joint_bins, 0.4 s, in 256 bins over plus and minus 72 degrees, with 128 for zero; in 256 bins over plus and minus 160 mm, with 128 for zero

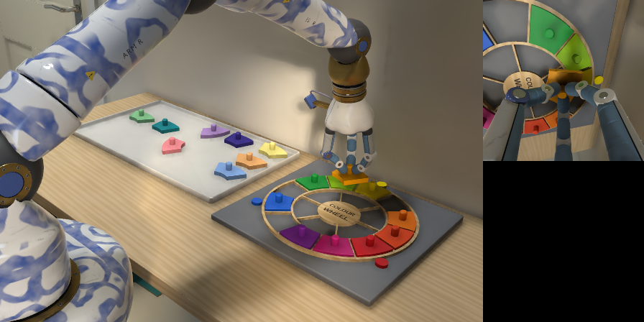R joints 2 51 -13 68 13 52 17, 683 -101 85, 18 -3 -98, 82 -54 17, 8, tips 0 -13 145, 10 5 145, -10 6 145. Torso joints 527. Base. Camera -144 -557 543, 67 60 -44, 67 -74 3

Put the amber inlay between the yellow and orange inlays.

141 145 127 98 130 140 129 0 128 130 126 126 126 126 130 126 126 128 128 128 128
